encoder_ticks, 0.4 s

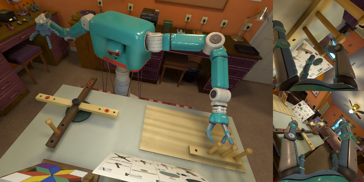R joints -2 54 33 131 116 -55 66, 372 -311 1114, 57 82 -7, 82 -57 -8, 126, tips 0 -73 123, 72 0 123, 0 72 123, -72 0 123. L joints 102 126 -134 92 112 -5 -98, 363 769 934, 76 32 -57, -38 92 0, 32, tips 0 23 123, 96 0 109, 0 -23 123, -92 0 112. Torso joints 389. Base. Camera 802 525 1510, -63 -29 -72, -49 87 8
2028,2663,2426,3543,3370,1427,2795,126,0,-73,123,72,0,123,0,72,123,-72,0,123,3209,3478,518,3094,3317,1989,937,32,0,23,123,96,0,109,0,-23,123,-92,0,112,389,0,0,2048

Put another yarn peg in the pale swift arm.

2028,2663,2426,3543,3370,1427,2795,126,0,-73,123,72,0,123,0,72,123,-72,0,123,3354,3457,380,3041,3372,1986,870,32,0,23,123,95,0,109,0,-23,123,-96,0,109,389,0,0,2048
